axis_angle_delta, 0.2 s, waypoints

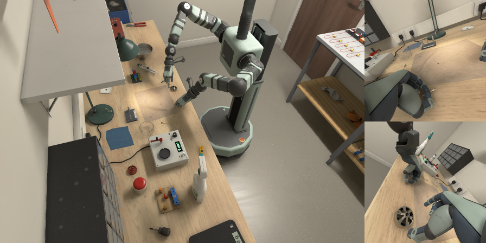R 518 12 49, -2 19 -98, 56 82 15, 40, tips 12 3 104, 12 75 106, 5 36 62, -8 34 55. L 513 157 3, 21 -42 -88, -89 -46 1, 0, tips 15 -32 90, 16 -44 92, 6 -37 54, -9 -35 49. Base. Camera 832 1123 1115, -21 -58 -79, -95 32 2

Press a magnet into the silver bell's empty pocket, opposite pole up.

right position: -0.1 0.2 0.2; rotation: 0.56 -0.80 -0.24 10.5; gripper: 4.0; thumb: 0.0 0.0 0.0; index: 0.0 -0.1 0.0; middle: 0.0 0.0 0.0; ring: 0.0 0.0 -0.1
left position: -0.1 -0.1 1.3; rotation: 0.54 0.23 -0.81 3.1; thumb: 0.1 -0.2 -0.2; index: 0.0 0.2 -0.2; middle: 0.0 0.0 0.1; ring: 0.0 0.1 0.0
base: 0.0 0.0 0.0
